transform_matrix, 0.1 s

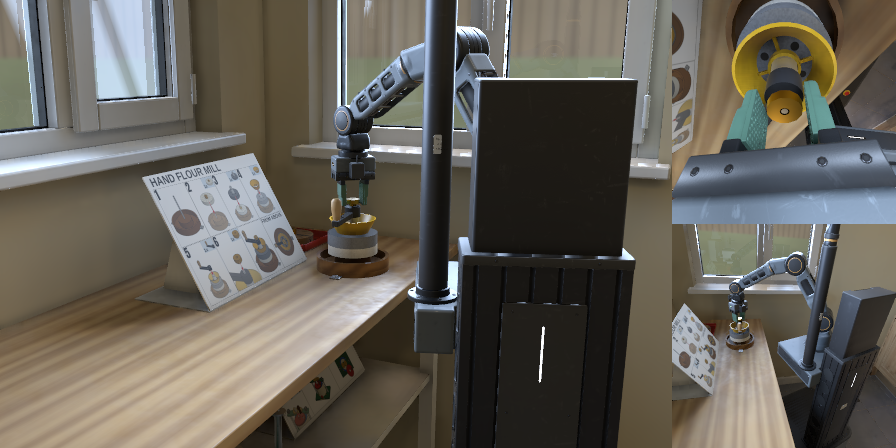R 382 353 950, 0 0 -100, 34 -94 0, 39. Base. Camera -1286 193 1274, 97 12 -22, 12 -99 0
matrix: 0.942 0.336 0.000 0.382 0.336 -0.942 0.004 0.353 0.002 -0.004 -1.000 0.950; gripper: 0.039
base: 0.000 0.000 0.000

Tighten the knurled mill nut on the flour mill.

matrix: 0.668 0.744 -0.001 0.382 0.744 -0.668 0.003 0.353 0.002 -0.003 -1.000 0.950
